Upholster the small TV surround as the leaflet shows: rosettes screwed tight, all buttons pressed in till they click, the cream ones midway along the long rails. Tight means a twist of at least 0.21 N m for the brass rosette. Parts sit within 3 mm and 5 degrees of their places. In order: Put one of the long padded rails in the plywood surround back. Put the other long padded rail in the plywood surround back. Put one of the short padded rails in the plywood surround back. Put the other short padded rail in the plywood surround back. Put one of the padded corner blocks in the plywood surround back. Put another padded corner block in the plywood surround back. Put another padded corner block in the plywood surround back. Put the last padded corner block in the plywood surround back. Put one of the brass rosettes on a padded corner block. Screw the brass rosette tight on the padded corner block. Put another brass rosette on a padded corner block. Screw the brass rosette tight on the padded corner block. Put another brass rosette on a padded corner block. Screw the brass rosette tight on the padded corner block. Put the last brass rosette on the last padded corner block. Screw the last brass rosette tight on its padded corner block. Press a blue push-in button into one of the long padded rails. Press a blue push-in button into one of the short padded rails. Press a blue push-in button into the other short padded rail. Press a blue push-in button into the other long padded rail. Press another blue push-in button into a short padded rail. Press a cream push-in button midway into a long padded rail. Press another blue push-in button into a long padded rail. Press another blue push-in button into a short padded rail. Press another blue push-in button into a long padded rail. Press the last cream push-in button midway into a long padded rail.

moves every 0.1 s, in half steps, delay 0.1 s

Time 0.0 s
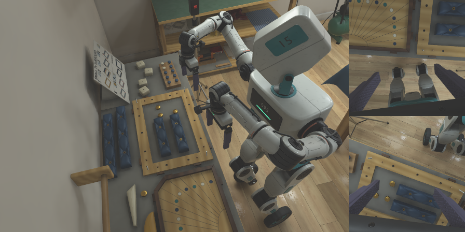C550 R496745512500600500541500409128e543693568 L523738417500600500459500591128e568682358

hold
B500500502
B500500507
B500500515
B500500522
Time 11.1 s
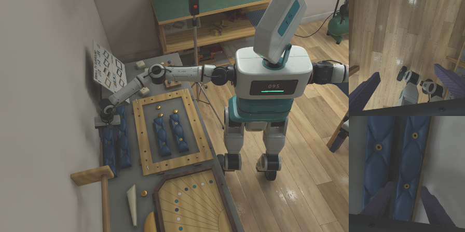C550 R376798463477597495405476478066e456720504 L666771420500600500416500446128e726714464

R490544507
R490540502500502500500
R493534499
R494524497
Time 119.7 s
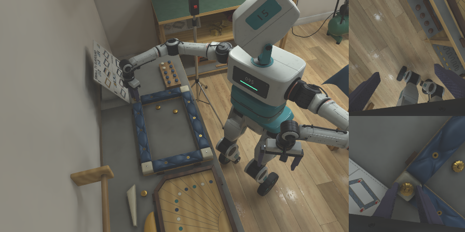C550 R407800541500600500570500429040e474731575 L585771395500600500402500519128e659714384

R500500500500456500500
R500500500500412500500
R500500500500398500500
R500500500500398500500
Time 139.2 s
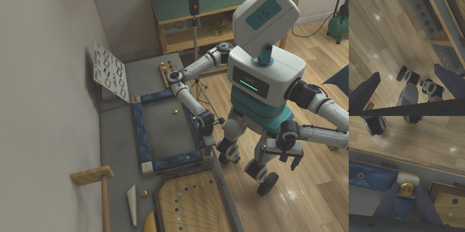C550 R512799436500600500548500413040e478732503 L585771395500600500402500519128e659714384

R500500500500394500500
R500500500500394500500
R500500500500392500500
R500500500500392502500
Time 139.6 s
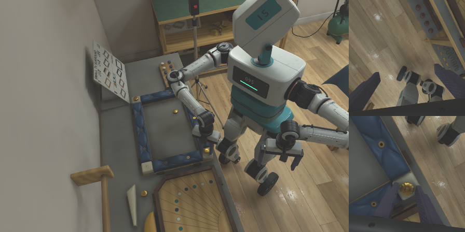C550 R512799436500600500594500466040e478731503 L585771395500600500402500519128e659714384

R500500500500418502500
R500500500500460500500
hold
hold
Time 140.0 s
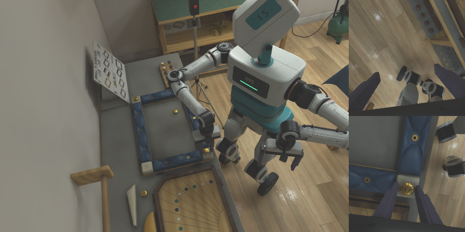C550 R512799436500600500597500524040e478730503 L585771395500600500402500519128e659714384

R500500500500502500460
hold
hold
hold
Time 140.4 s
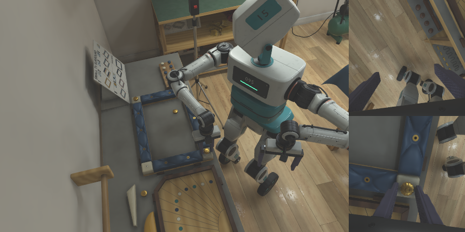C550 R512799436500600500597500523040e478730503 L585771395500600500402500519128e659714384

hold
hold
R500500500500524500500
R500500500500568500500
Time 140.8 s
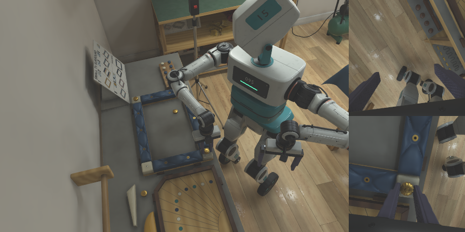C550 R512799436500600500597500523031e478730503 L585771395500600500402500519128e659714384

R500500500500598500500
R500500500500606500500
R500500500500608500500
R500500500500608500500
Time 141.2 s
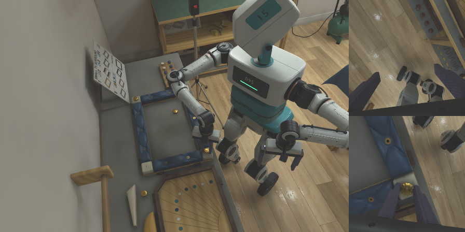C550 R512799436500600500587500451031e478732503 L585771395500600500402500519128e659714384

R500500500500608500500
R500500500500608500500
R500500500500608500500
R500500500500608500500
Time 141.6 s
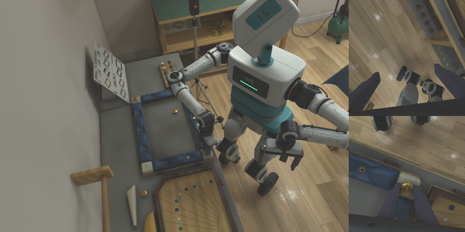C550 R512799436500600500523500403031e478733503 L585771395500600500402500519128e659714384

R500500500500608500500
R500500500500610500500
R500500500500610500500
R500500500500608498500
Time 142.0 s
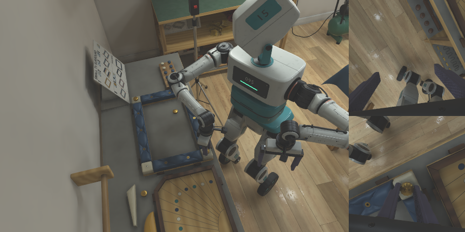C550 R512799436500600500443500418031e478735503 L585771395500600500402500519128e659714384

R500500500500608498500
R500500500500608500500
R500500500500608500500
R500500500500608498500e504520500
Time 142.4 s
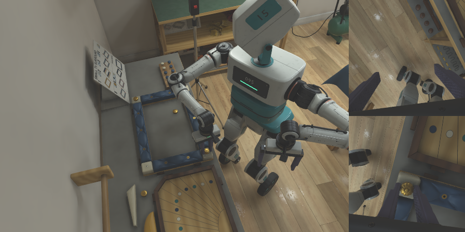C550 R512799436500600500401500485031e479737504 L585771395500600500402500519128e659714384

R500500498500608498500
R500500498500608500500
R500500498500608500500
R498500498500608498500
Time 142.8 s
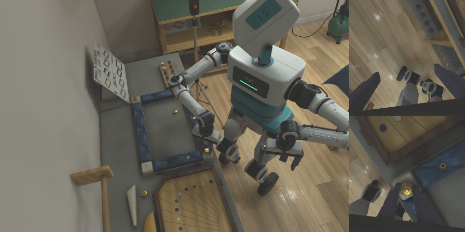C550 R512799436500600500422500563031e479740503 L585771395500600500402500519128e659714384

R498500500500608500500
R498500500500608500500
R498500500500608500500
R498500500500610500500
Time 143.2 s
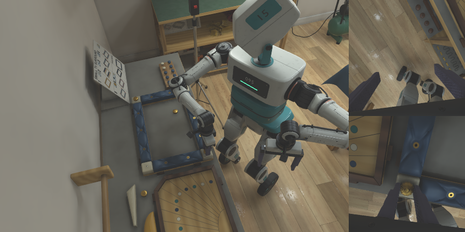C550 R512799436501600500493500600031e480743504 L585771395500600500402500519128e659714384

R498500500500610500500
R498500500500608500500
R498500500500582500510
R498500500500540500509
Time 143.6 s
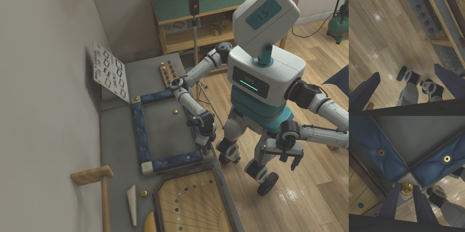C550 R512799436500600500567500574031e481746504 L585771395500600500402500519128e659714384

hold
hold
hold
hold
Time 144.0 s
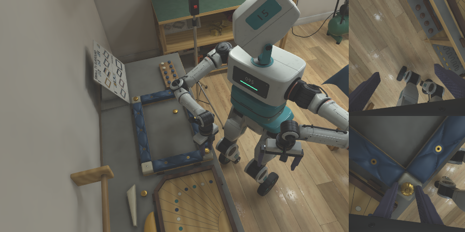C550 R512799436500600499574500567040e481746504 L585771395500600500402500519128e659714384

hold
hold
R500500500500454500500
R500500500500408502500
R500500500500394502500
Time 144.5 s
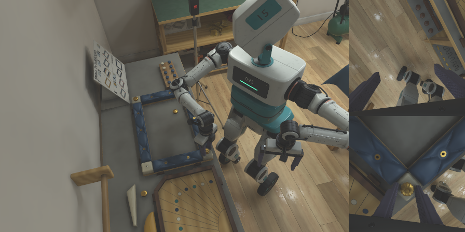C550 R512800436500600500547501588040e481745504 L585771395500600500402500519128e659714384

R502500500500392500500
R500500500500392500500
R500498500500392500500
R500500500500392500500
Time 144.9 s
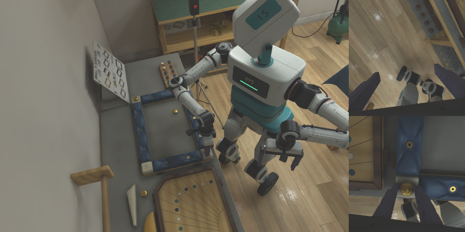C550 R512799436500600500467500594040e480741504 L585771395500600500402500519128e659714384

R500500500500392500500
R500500500500392500500
R500500500500392500500
R500500500500392500500
